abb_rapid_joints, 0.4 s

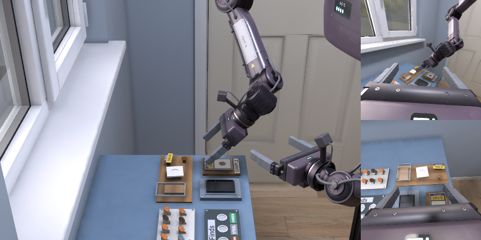R joints 42 50 -116 110 45 -72 -96, 388 -219 109, 63 -26 -74, -37 -93 0, 110. L joints 13 64 -65 110 -4 36 -151, 347 54 262, 21 -98 -7, -98 -20 -6, 110. Torso joints 859. Camera 926 927 948, -32 -80 -51, -93 38 -2
T_ROB_R: MoveAbsJ [42.3,49.8,-115.9,109.7,45.4,-71.5,-96.3], vmax, fine, tool0;
T_ROB_R: g_MoveTo 110.0;
T_ROB_L: MoveAbsJ [13.0,64.5,-65.3,110.4,-3.6,35.8,-150.9], vmax, fine, tool0;
T_ROB_L: g_MoveTo 110.0;
Set_torso [858.8];

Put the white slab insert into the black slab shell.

T_ROB_R: MoveAbsJ [41.7,47.3,-116.2,107.5,46.2,-72.6,-95.3], vmax, fine, tool0;
